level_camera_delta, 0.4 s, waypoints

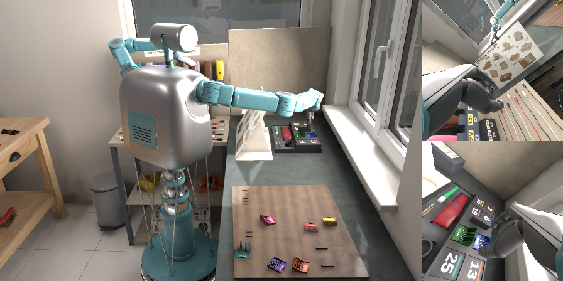R 488 755 1709, 1 100 4, 30 -4 95, 37, tips 15 11 125, 15 83 125, 6 44 74. L -144 525 1883, 0 100 0, -100 0 3, 30, tips 15 -24 125, 21 -69 125, 4 -69 125. Base. Camera 878, -2 44 90, 100 5 0

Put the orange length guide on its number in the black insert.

R500500500500500500501t500500500i500500500m500500500 L500500500500500500501t500501500i500501500m500500500 B477494459
